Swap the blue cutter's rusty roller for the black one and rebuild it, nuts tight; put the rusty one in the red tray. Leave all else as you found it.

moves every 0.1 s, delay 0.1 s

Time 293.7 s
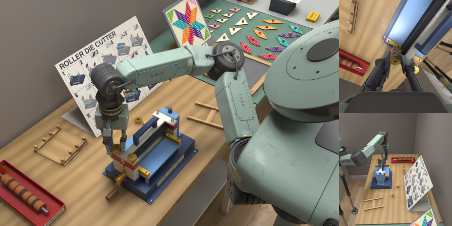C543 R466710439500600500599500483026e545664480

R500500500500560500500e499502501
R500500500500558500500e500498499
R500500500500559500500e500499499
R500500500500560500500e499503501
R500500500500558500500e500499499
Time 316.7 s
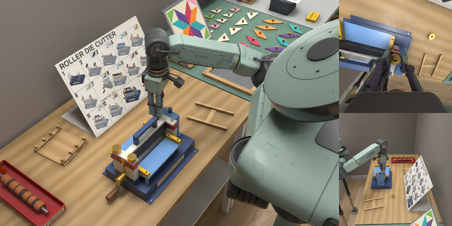C543 R496710480500600500535500594025e582675482

R499500500500525500500
R499500500500547500500
R499500500500557500500
R499500500500560500500e505473488
R499500500500558500500
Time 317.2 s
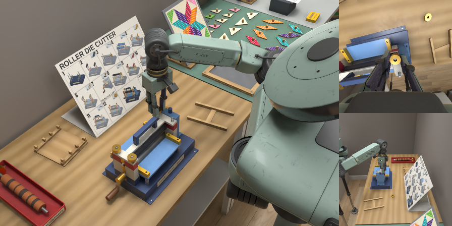C543 R495710480500600500582500557025e583669480

R499500500501559500500e502489494
R499500501501560500500e500503501
R499500501500559500500e501500500
R500500501500559500500e501500500
R500500501501560500500e501498499
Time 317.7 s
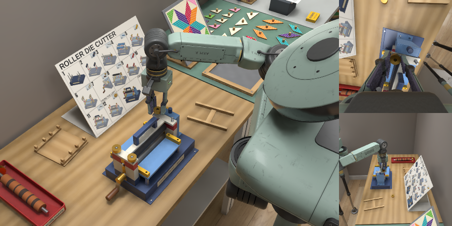C543 R495710480500600500588500452025e584663477

R500500501501560500500e501498499
R500500501500559500500e500503501
R500500501500559500500e501499499
R501500500501560500500e501498499
R501500500501560500500e500503502
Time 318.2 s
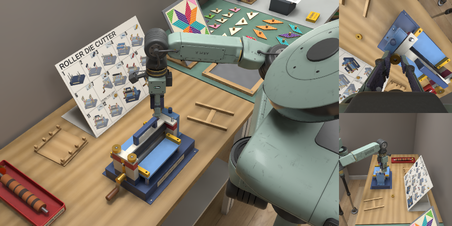C543 R495710480500600500495500400025e584663477

R501500500500558500500e500499499
R501500500500559500500e500499499
R501500500500559500500e499504502
R501500499500559500500e500499500
R501500499499560500500e500500500
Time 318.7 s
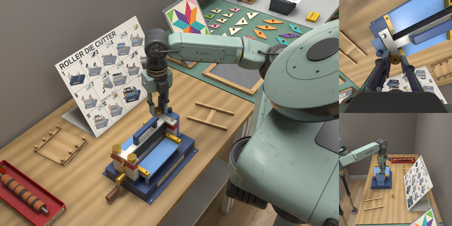C543 R495710481500600501408500461025e584664477

R501500499499558500500e500497498
R500500499500558500500e500498499
R500500499500559500500e500499500
R500500499499554500500e500499500
R500500499500533500500
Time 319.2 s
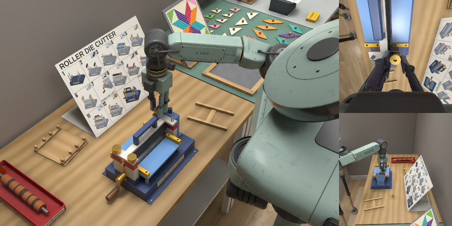C543 R495710481500600501426500567025e584662477

R500500499500512500500
hold
hold
R499500499500500500510
R499500499499500500507
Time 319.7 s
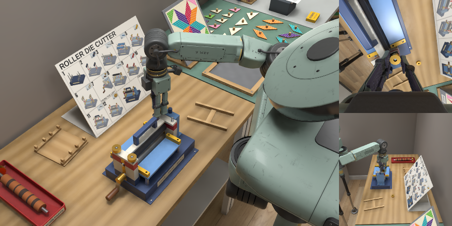C543 R495710481501600501449500586025e584661476

hold
R500500500500499501500
R500500500500495501500
R500500500500475500500e498514507
R500500500500453500500
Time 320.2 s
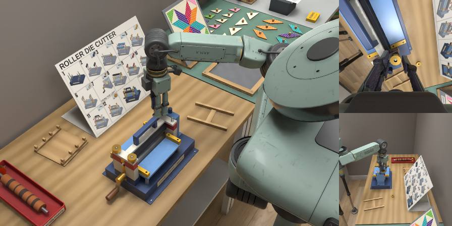C543 R495710480500600500447500585032e585662476

R500501500500444500500
R500500500500441500500
R500500500500440499500e498508504
R500500500501441500500e500497499
R500500500500442500500e501500500
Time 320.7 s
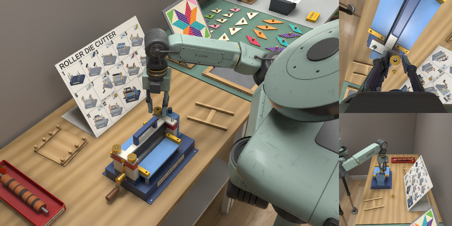C543 R495710480500600500400500499032e582672481

R501500500500441500500e501498499
R500500500500441500500e500500500
R500500500500440500500e500498499
R500500500500440500500e500499499
R500500500500442500500e500501500
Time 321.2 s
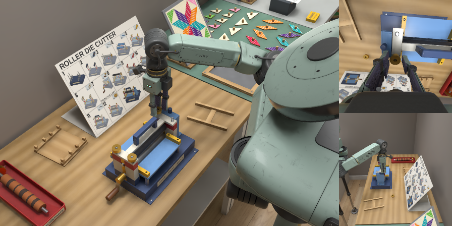C543 R495710480500600500458500409032e583671481

R500500500500441500500e499502501
R500500500500440500500e499504502
R500500500500442500500e500499500
R500500500500440500500e500500500
R500500500500440500500e501498499
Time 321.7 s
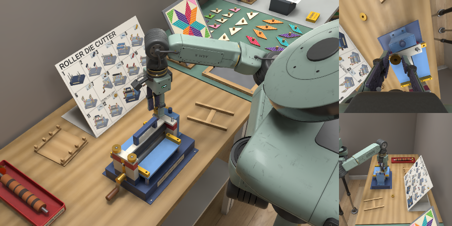C543 R495710480500600500562500422032e583672481

R500500500500441500500e500500500
R501500500500442500500e500500500
R500500500500440500500e500497499
R500500500500441500500e499500500
R500500500500441500500e500498499
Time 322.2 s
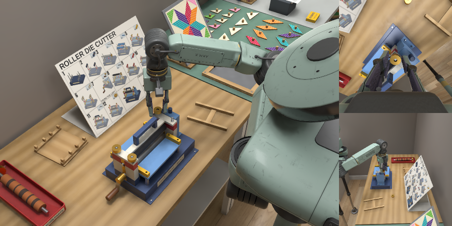C543 R495710480500600500597500523032e583671481

R500500500500440500500e499502501
R500500500500446500500
R500500500500466500500
R500500500501489500500
R500500500
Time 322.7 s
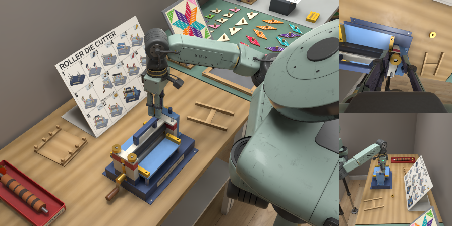C543 R495710480500600499537501593032e582675482

R500500500500500500500
hold
R499500500500500500489
hold
R500500500
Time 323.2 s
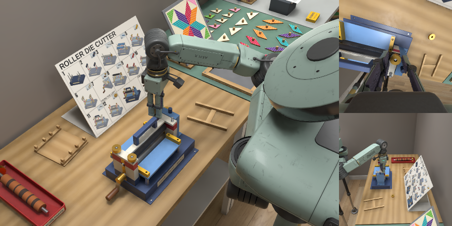C543 R495710480500600500535500594031e582675482

hold
R500500500500504500500
R500500500500525500500
R500500500500547500500
R500500500500557500500e506476489
